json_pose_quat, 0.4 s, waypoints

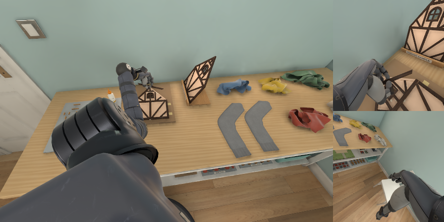R 324 -487 408, 0 0 -100, 100 0 0, 96, tips 15 -12 123, 21 106 124, 4 106 125, -13 107 122, -28 104 102. L 398 656 100, 25 -27 -93, -80 -60 -4, 0, tips 17 -35 106, 19 -55 108, 6 -44 68, -9 -41 61, -21 -40 55. Base. Head 55 50. Camera 94 63 653, 37 52 -77, 82 -58 0
{"right": {"position": [0.324, -0.487, 0.408], "rotation": [0.000, -0.707, -0.707, 0.000], "gripper": 0.096, "thumb": [0.015, -0.012, 0.123], "index": [0.021, 0.106, 0.124], "middle": [0.004, 0.106, 0.125], "ring": [-0.013, 0.107, 0.122], "little": [-0.028, 0.104, 0.102]}, "left": {"position": [0.398, 0.656, 0.100], "rotation": [0.065, 0.876, -0.444, 0.176], "gripper": 0.000, "thumb": [0.017, -0.035, 0.106], "index": [0.019, -0.055, 0.108], "middle": [0.006, -0.044, 0.068], "ring": [-0.009, -0.041, 0.061], "little": [-0.021, -0.040, 0.055]}, "base": [0.000, 0.000, 0.000], "head": [0.956, 0.874]}

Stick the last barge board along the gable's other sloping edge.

{"right": {"position": [0.324, -0.487, 0.409]}, "left": {"position": [0.442, 0.655, 0.039], "rotation": [0.099, 0.762, -0.620, 0.161], "thumb": [0.017, -0.036, 0.105], "index": [0.019, -0.053, 0.107], "ring": [-0.010, -0.041, 0.062], "little": [-0.020, -0.040, 0.056]}, "base": [0.000, 0.000, -0.001], "head": [0.939, 0.871]}
